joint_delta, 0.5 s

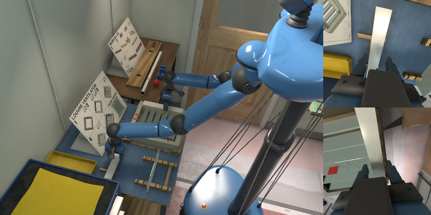R joints -32 31 60 0 -91 7, 537 66 92, 0 0 -100, 41 -91 0, 54. L joints 36 32 51 0 -82 -102, 517 535 53, 2 1 -100, -91 -42 -2, 54. Torso joints 801. Base. Camera -147 1104 1292, 41 -58 -70, -78 -62 6

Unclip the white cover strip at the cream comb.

R503554379500571497460 L432313876506394569463 B500500500
